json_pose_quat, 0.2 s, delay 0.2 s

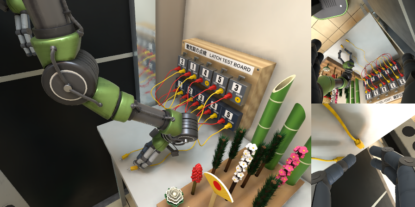R 146 -367 827, -19 70 -69, -95 5 31, 22, tips 0 -20 145, 12 19 147, -12 19 147. L 309 -93 1223, 8 -21 -97, 96 -26 14, 126, tips 0 75 145, 12 -74 147, -12 -74 147. Base. Camera -282 -404 1370, 83 -4 -56, -5 -100 0
{"right": {"position": [0.146, -0.367, 0.827], "rotation": [0.165, -0.588, 0.706, 0.358], "gripper": 0.022, "thumb": [0.000, -0.020, 0.145], "index": [0.012, 0.019, 0.147], "middle": [-0.012, 0.019, 0.147]}, "left": {"position": [0.309, -0.093, 1.223], "rotation": [0.110, 0.794, 0.597, -0.033], "gripper": 0.126, "thumb": [0.000, 0.075, 0.145], "index": [0.012, -0.074, 0.147], "middle": [-0.012, -0.074, 0.147]}, "base": [0.000, 0.000, 0.000]}

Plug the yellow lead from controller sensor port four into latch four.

{"right": {"position": [0.147, -0.360, 0.818], "rotation": [0.177, -0.580, 0.706, 0.366], "thumb": [0.000, -0.021, 0.145], "middle": [-0.012, 0.020, 0.147]}, "left": {"position": [0.309, -0.092, 1.223]}}
